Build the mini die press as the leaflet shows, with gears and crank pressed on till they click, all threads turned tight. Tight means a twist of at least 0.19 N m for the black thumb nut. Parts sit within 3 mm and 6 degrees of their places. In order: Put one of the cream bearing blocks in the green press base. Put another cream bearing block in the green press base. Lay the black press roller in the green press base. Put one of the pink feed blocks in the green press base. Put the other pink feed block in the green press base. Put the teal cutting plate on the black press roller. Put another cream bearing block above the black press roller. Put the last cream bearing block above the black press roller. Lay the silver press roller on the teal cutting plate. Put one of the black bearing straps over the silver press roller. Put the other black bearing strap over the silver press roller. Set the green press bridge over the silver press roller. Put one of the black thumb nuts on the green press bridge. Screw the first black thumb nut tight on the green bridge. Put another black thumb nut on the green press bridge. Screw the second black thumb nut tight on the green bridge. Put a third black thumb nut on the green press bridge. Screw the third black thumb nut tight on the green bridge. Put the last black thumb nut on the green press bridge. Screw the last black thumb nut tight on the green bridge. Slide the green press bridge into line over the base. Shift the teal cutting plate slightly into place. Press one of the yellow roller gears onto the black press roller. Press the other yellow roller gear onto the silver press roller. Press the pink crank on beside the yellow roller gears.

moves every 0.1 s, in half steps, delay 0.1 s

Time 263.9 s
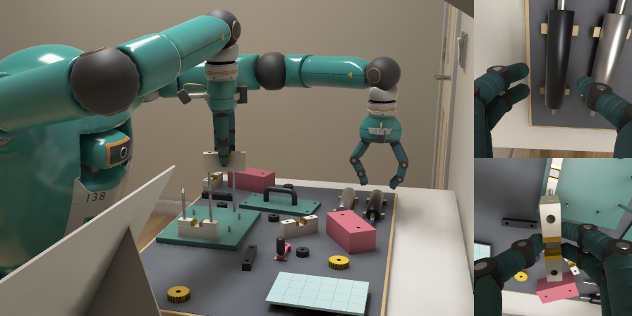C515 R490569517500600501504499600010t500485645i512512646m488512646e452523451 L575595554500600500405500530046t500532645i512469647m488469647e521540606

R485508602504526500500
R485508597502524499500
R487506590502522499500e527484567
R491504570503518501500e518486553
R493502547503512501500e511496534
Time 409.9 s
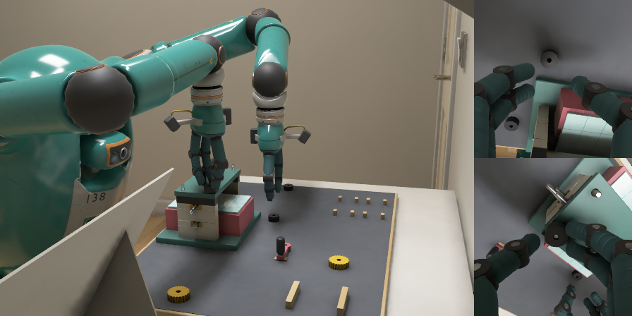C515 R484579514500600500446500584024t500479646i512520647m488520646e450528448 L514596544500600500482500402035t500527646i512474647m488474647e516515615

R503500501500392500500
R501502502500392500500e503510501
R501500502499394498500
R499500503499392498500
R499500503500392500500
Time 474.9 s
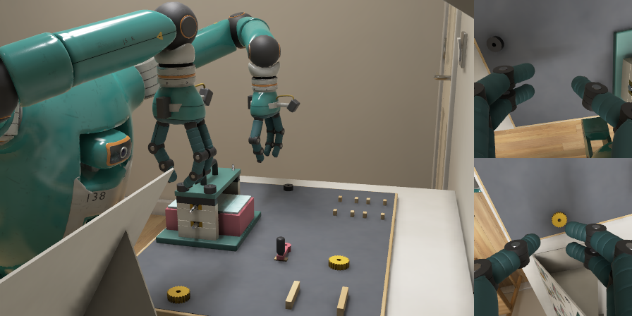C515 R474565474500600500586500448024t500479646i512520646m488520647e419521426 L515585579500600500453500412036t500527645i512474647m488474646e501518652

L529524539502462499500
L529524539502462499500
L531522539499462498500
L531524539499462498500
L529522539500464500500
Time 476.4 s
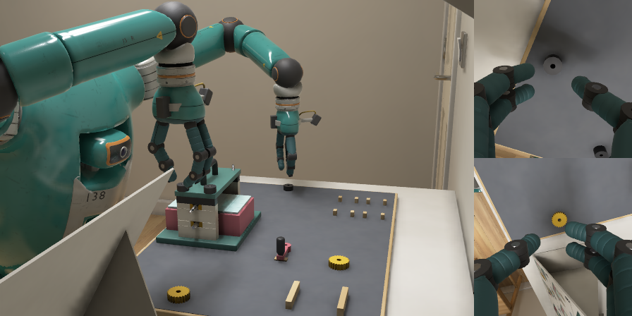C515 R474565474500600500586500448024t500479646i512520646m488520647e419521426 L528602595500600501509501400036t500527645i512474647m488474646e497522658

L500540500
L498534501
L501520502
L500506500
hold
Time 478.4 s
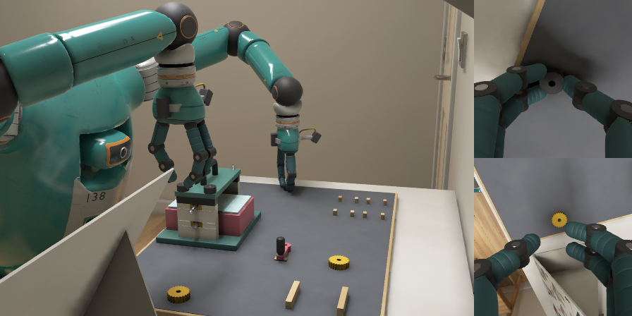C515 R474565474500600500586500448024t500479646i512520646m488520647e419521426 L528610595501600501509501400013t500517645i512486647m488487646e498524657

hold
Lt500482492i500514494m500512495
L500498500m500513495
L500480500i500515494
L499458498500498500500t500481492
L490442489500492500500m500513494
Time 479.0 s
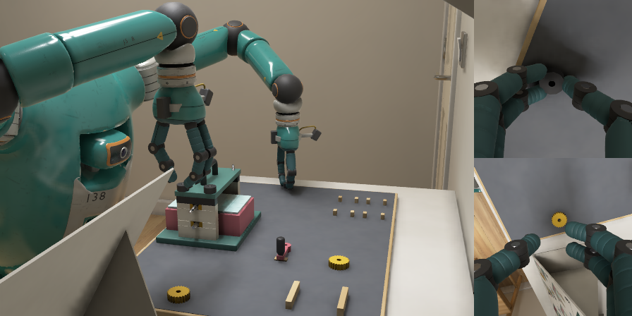C515 R474565474500600500586500448024t500479646i512520646m488520647e419521426 L528606595501600501509501400013t500517645i512486647m488487646e497523658

L480438481500484500500
L466446469501474502500
L457456460501466502500
L455462455500464500500
L453464456500462500500
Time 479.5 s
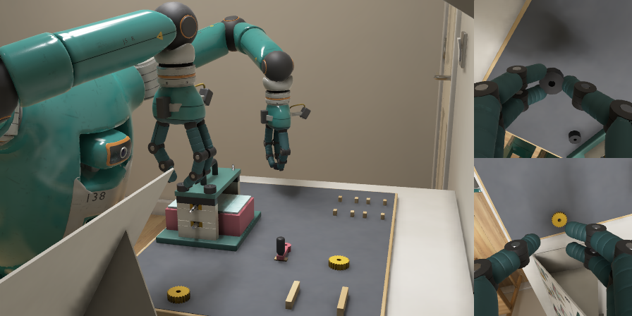C515 R474565474500600500586500448024t500479646i512520646m488520647e419521426 L519592587500600502533502406013t500516645i512486647m488487646e498520656

L451464456501462502500e516480473
L450464455501462502500e519480469
L453464456500462500500e518482467
L453466456498462501500
L451464456499462503500
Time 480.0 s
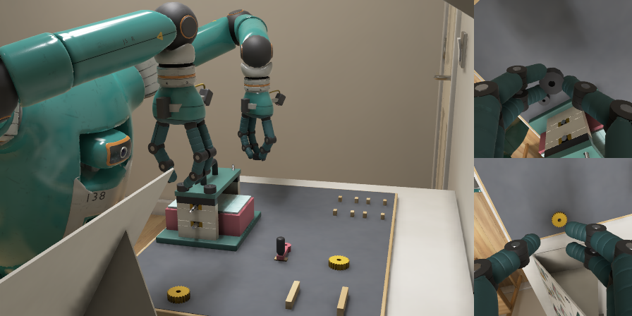C515 R474565474500600500586500448024t500479646i512520646m488520647e419521426 L506582575499600502564502423013t500516645i512486647m488487646e503515648

L451464456501462502500
L453464456501462502500
L453464456501462502500
L453464456501462502500
L452464458500462500500
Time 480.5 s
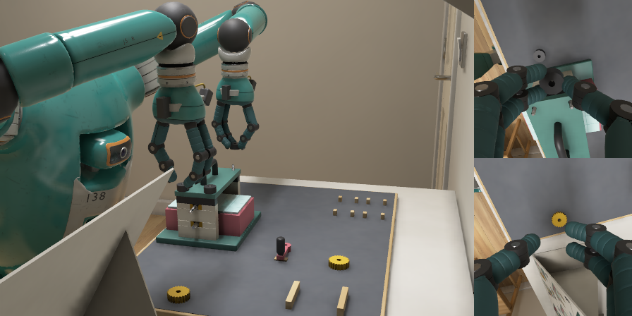C515 R474565474500600500586500448024t500479646i512520646m488520647e419521426 L493572564498600503586503450013t500516645i512486647m488487646e507509636

L452464458498462501500e502462451
L454468457499462503500
L461494463501466502500
L469522470500474500500
L482538484500486500500
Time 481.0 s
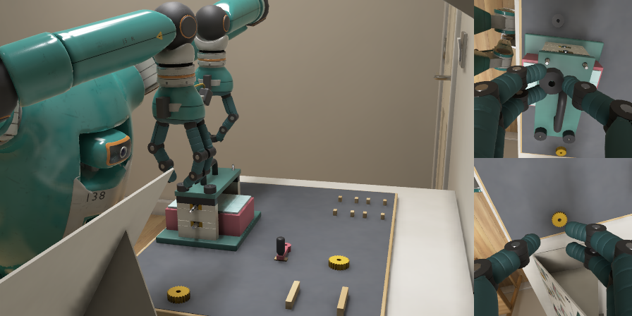C515 R474565474500600500586500448024t500479646i512520646m488520647e419521426 L482569554497600502598503479013t500516645i512486647m488487646e509502622

L495540494
L500526500
hold
hold
L500500500
L501502502
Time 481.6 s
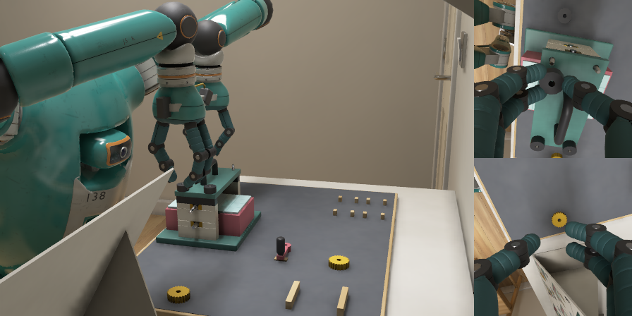C515 R474565474500600500586500448024t500479646i512520646m488520647e419521426 L481574553497600502598503481013t500516645i512486647m488487646e510504620

L500512509498500496500
L500520515496500495500
L500522513
L501518506499500498500
L500516500
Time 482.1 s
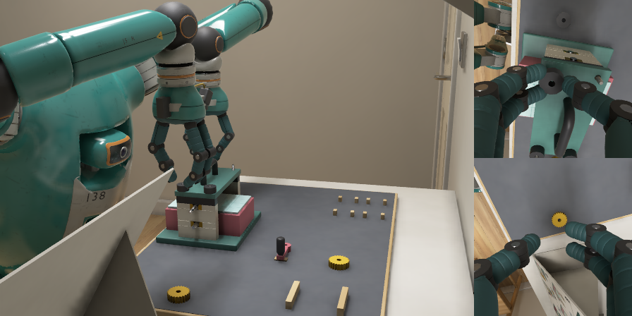C515 R474565474500600500586500448024t500479646i512520646m488520647e419521426 L481579556499600500598501481013t500516645i512486647m488487646e511506623

L499514498
L500510500
hold
L500500500i500516493
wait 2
L500504500
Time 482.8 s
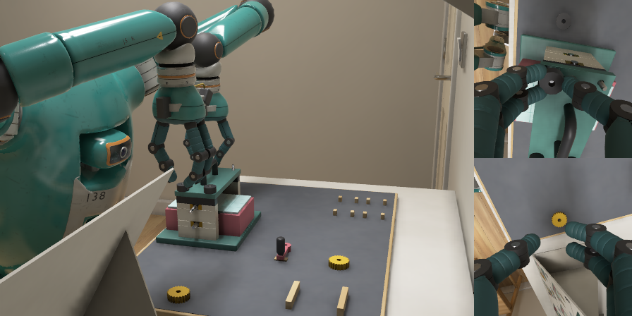C515 R474565474500600500586500448024t500479646i512520646m488520647e419521426 L481581555500600500598500481013t500516645i512486647m488487646e511507622

L500508500500508500500
L500508500500546500500e502506495
L500504500500586500500e503508497
L500502500500606500500
L500502500500612500500
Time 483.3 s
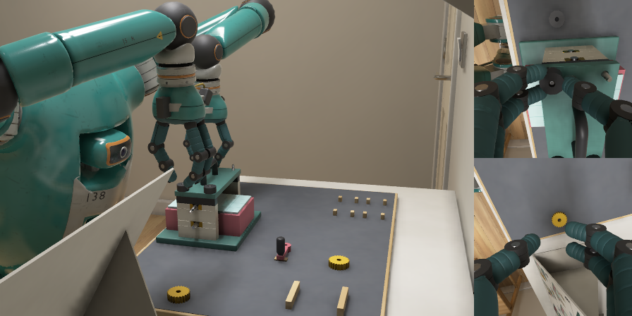C515 R474565474500600500586500448024t500479646i512520646m488520647e419521426 L481582555499600500582501442013t500517645i512486646m488487646e512509622

L500502500500614500500e506514499
L500502500500614500500
L500502500500612500500
L501502502500612500500e504514500
L501502502500612500500
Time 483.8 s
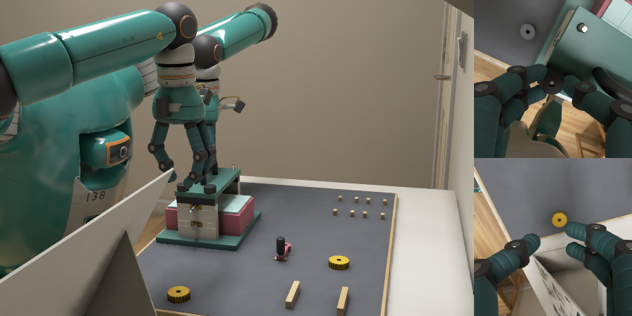C515 R474565474500600500586500448024t500479646i512520646m488520647e419521426 L481582555499600501492501400013t500517645i512486646m488487646e514513621

L501502502500612500500e504510505
L501502502500612500500
L501502502500612500500
L501502502500612500500e505516502
L503502501500610500500
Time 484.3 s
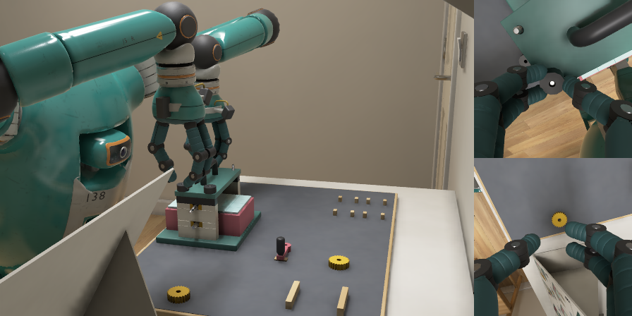C515 R474565474500600500586500448024t500479646i512520646m488520647e419521426 L481582556500600500410500455013t500517645i512487646m488487646e515516621

L503502501500612500500e503510501
L503502501500612500500
L503502501500612500500
L503502501500612500500e504516500
L503502501500612500500
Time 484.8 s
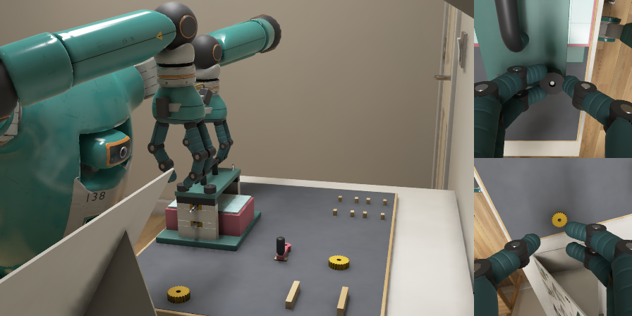C515 R474565474500600500586500448024t500479646i512520646m488520647e419521426 L481582556500600500416500554013t500517645i512487646m488487646e516520622

L503502501500610500500
L502502499500612500500e504512498
L502502499500612500500
L502502499500612500500
L502502499500602500500e502512495
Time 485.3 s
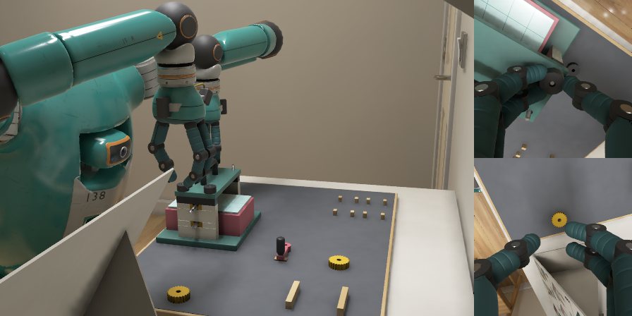C515 R474565474500600500586500448024t500479646i512520646m488520647e419521426 L481582556499600500503500600013t500517645i512487646m488487646e517524621

L502502499500564500500
L502502499500524500500
hold
hold
Lt500485494i500511496m500509497
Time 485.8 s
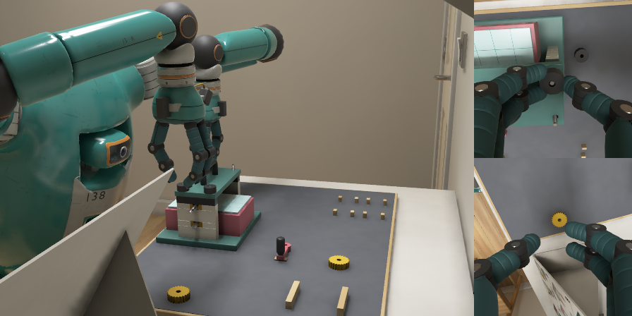C515 R474565474500600500586500448024t500479646i512520646m488520647e419521426 L481582556499600500541500591016t500518646i512485647m488486646e517525621

Lt500495498i500504499m500503499
Lt500501500i500499500m500499500
Lt500502500i500498500m500498500
Lt500503500i500497500m500497500
L500500500t500503500i500497500m500497500
L500500500m500497500
Lt500501500i500498500
L500498500i500498500m500498500
L501490502m500498500
L499484503500494500500
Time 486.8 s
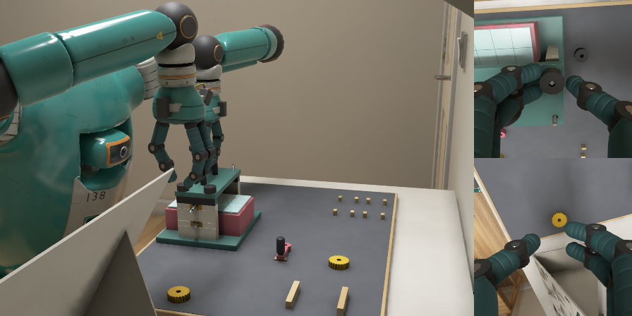C515 R474565474500600500586500448024t500479646i512520646m488520647e419521426 L481582556499600500541500591023t500521646i512481647m488481646e517524621

L499488503500456500500i500499500
L498494501502416499500
L498500501502396499500e497482499
L499500498500392500500
L499500498500392500500m500499501e495482504
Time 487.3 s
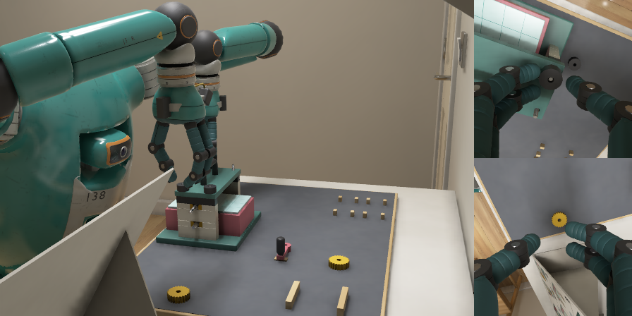C515 R474564474500600500586500448024t500479646i512520646m488520647e419520426 L481579556500600501481499598024t500521646i512480647m488480646e516520622

L498502501500394500500
L497500499500394500500
L499498498500394500500e494480501
L499500498500392500500
L499500498500392500500
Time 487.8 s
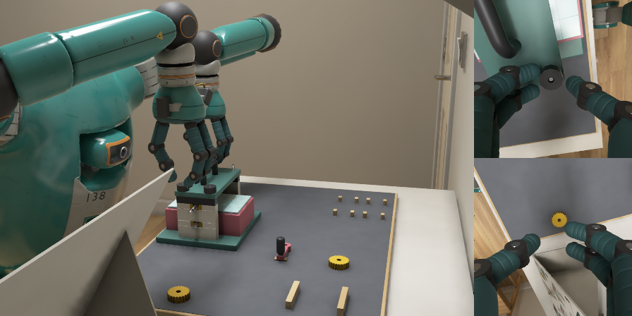C515 R474565474500600500586500448024t500479646i512520646m488520647e419521426 L481580556499600501408499538025t500521646i512480647m488479647e515516622

L499500498500392500500e496486500
L501500497500392500500
L501500497500394500500
L502500499500394500500e492480502
L502500499500392500500
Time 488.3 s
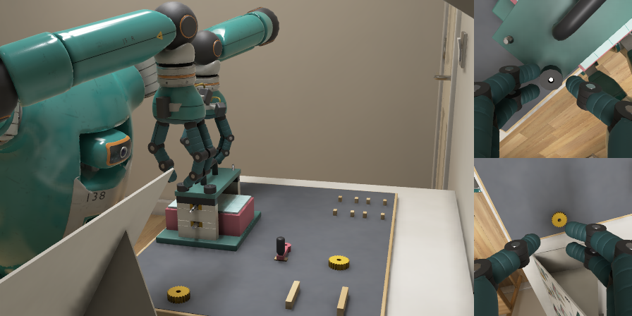C515 R474565474500600500586500448024t500479646i512520646m488520647e419521426 L480580555499600500417499444025t500521646i512480647m488479647e514513622

L502500499500392500500
L502500499500392500500
L502500499500392500500e493484499
L502500499500394500500
L503498501502392499500
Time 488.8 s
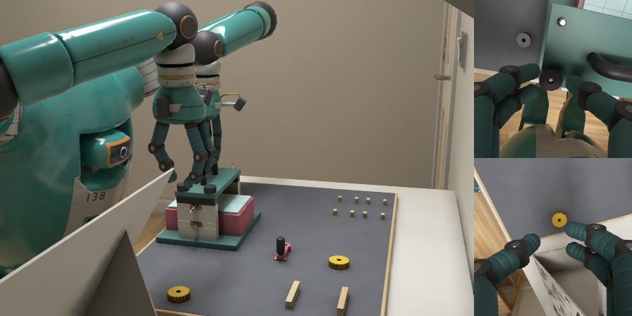C515 R474565474500600500586500448024t500479646i512520646m488520647e419521426 L481580555499600500502500400025t500521646i512480647m488479647e512509622

L501500502500394500500e493484503
L501500502500392500500
L501500502500392500500
L503500501500394500500e494486501
L503500501500394500500
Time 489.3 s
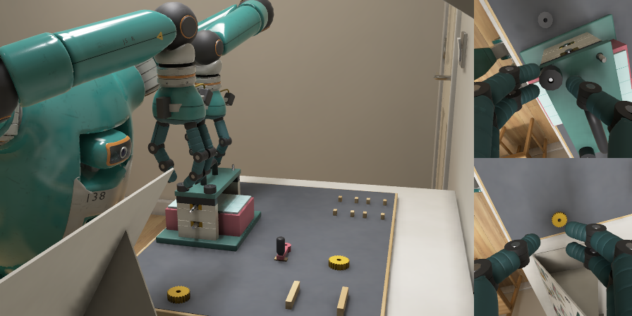C515 R474565474500600500586500448024t500479646i512520646m488520647e419521426 L481580555500600500585500447025t500521646i512480647m488479647e510505622

L501500502500394500500
L499500503500392500500e491484500
L498500501500392500500
L498500501500392500500
L499502503500400500500t500499500i500501500m500502500e491486500
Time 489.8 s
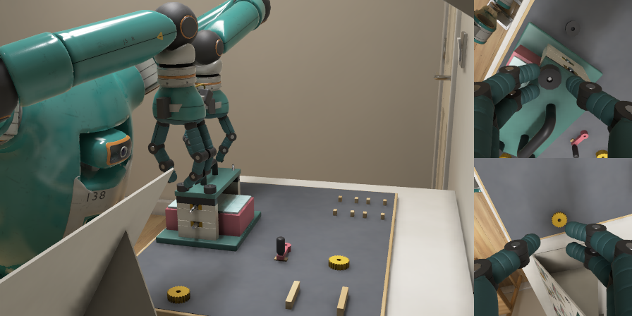C515 R474565474500600500586500448024t500479646i512520646m488520647e419521426 L481580556500600500591500542025t500521646i512480647m488479647e509502622

L500508500500438500500
L500514500500476500500
L500512500i500501500
hold
hold
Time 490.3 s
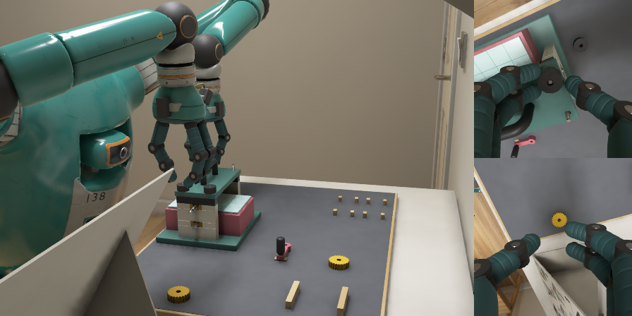C515 R474565474500600500586500448024t500479646i512520646m488520647e419521426 L481582556500600501568500573023t500521646i512481647m488481647e508501622

Lt500496500i500504500m500505500
Lt500495500i500505500m500506500
Lt500495500i500505500m500506500
Lt500497499i500503499m500503499
Lt500491496i500507497m500508496
Lt500486493i500511495m500512494
L500500500500508500500t500484493i500513495m500514494
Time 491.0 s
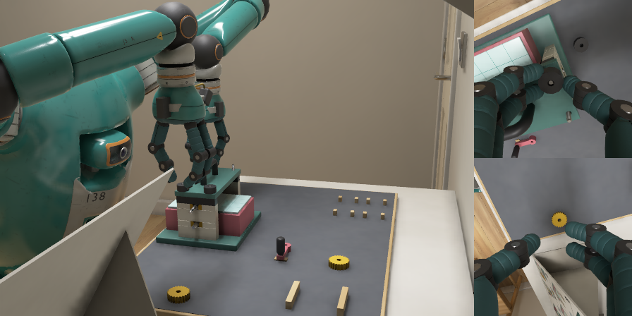C515 R474565474500600500586500448024t500479646i512520646m488520647e419521426 L481582556500600500568500573017t500517646i512483647m488484647e508501622

L500500500500546500500i500513495
L502498499500588500500
L502498499500608500500e506514499
L502500499500612500500
L500500500500612500500e504510500
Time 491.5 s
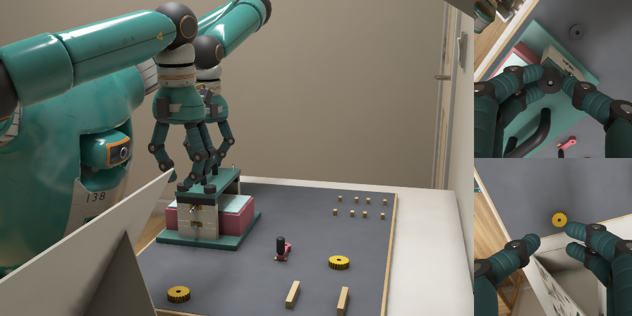C515 R474564474500600500586500448024t500479646i512520646m488520647e419521426 L481582555500600500598500518015t500516645i512483646m488485646e510504622

L500498500500612500500
L500498500500614500500
L500498500500614500500e505512497
L500498500499612498500
L500498500499612498500
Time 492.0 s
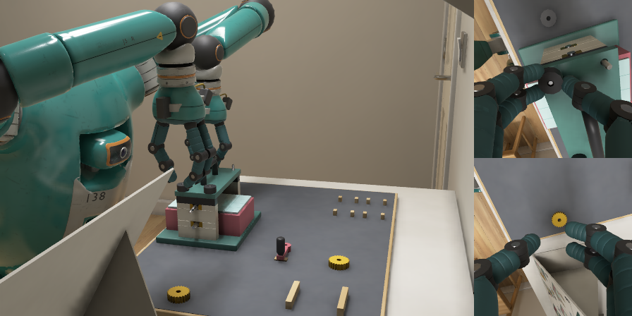C515 R474564474500600500586500448024t500479646i512520646m488520647e419521426 L481582555499600500565501424015t500516645i512483646m488485646e512508621

L501498502500612500500e504512500
L503498501500614500500
L501498502499614498500
L501498502499612498500e504514500
L503498501500612500500
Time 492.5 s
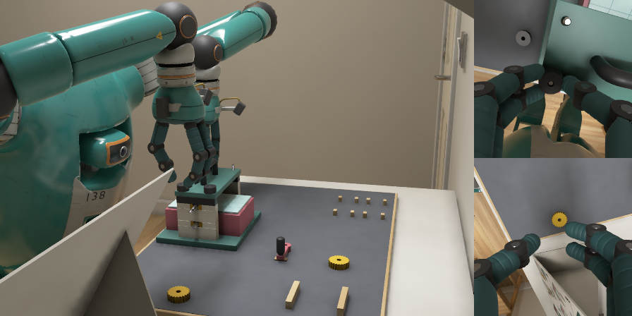C515 R474565474500600500586500448024t500479646i512520646m488520647e419521426 L480582555499600500477500403015t500517645i512484646m488485646e513511621

L502498499500612500500e504510498
L502498499500614500500
L502498499499614498500
L502498499499612498500m500512496e503508503
L502498499500612500500
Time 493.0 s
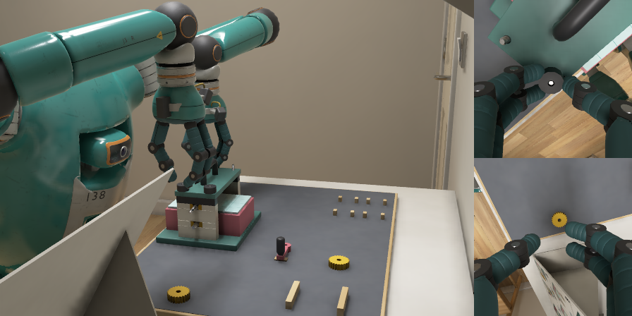C515 R474565474500600500586500448024t500479646i512520646m488520647e419521426 L480582556499600501405500470015t500517645i512484646m488485646e515515621

L502498499500612500500
L502498499498614501500e503516503
L502498499498614501500
L502498499500614500500e503508501
L500498500500612500500
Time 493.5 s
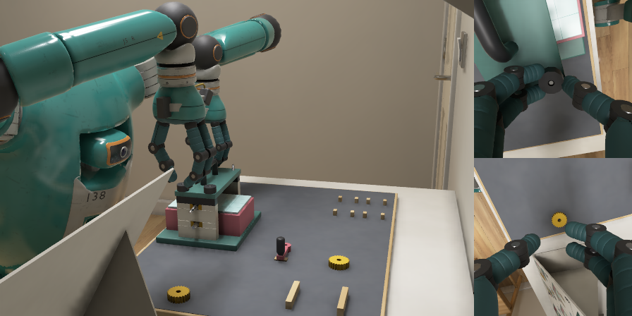C515 R474565474500600500586500448024t500479646i512520646m488520647e419521426 L481582556499600500433499574015t500517645i512484646m488485647e516519622

L500498500500612500500t500489496i500509497m500507497
L500498500500614500500m500508497e504514500
L500498500500606500500t500487495i500511496m500509497
L500498500500566500500t500489496i500510497m500508497
L500498500500526500500t500488495i500510496m500509496
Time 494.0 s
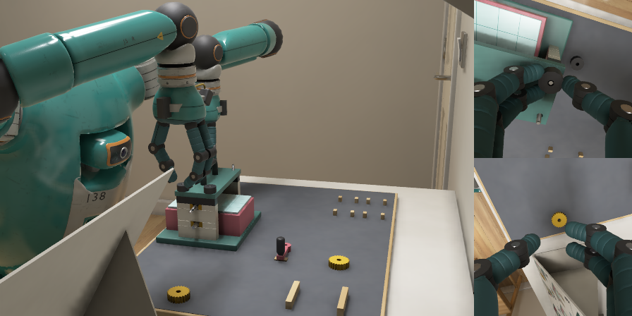C515 R474565474500600500586500448024t500479646i512520646m488520647e419521426 L481582556500600500524500597016t500517645i512484647m488485647e517523622

Lt500486494i500511496m500510496
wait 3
L498498501
L498496501
hold
Lt500485494i500513495m500511496
Lm500512496
hold
Lt500492497i500507498m500506498
Lt500501500i500501500m500500499
Lt500502500i500498500m500498500
Lt500502500i500497500m500498500
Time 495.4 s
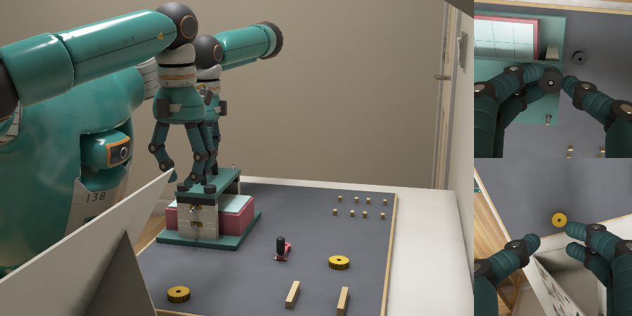C515 R474565474500600500586500448024t500479646i512520646m488520647e419521426 L481582556500600500529500596018t500518646i512483647m488484647e517523622

Lt500503500i500497500m500497500
Li500498500
Lt500501500
L500500500m500498500
L500496500
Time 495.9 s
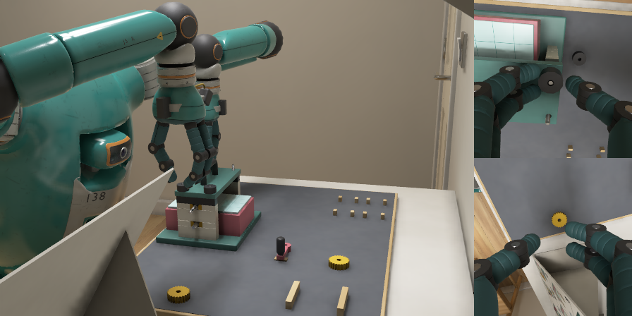C515 R474565474500600500586500448024t500479646i512520646m488520647e419521426 L481581556500600500529500596024t500521646i512480647m488480647e517522622

L500488500
L500486500500476500500t500501500
L498492501500432500500e495482503
L497498499500398500500e495478504
L497500499500388500500
